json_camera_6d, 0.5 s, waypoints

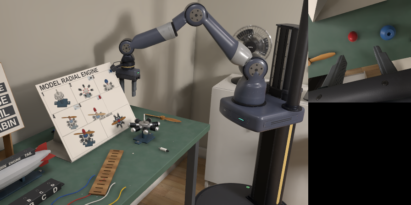R -125 -47 1599, -1 94 34, -87 -17 45, 54. Base. Camera 625, 2 -94 -35
{"arm": {"position": [-0.125, -0.047, 1.599], "rotation": [-0.486, 0.297, -0.822, -0.874, -0.174, 0.454], "gripper": 0.054}, "base": [0.000, 0.000, 0.000]}

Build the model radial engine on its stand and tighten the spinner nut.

{"arm": {"position": [-0.190, -0.012, 1.651], "rotation": [-0.699, 0.240, -0.674, -0.715, -0.258, 0.650], "gripper": 0.054}, "base": [0.000, 0.000, 0.000]}
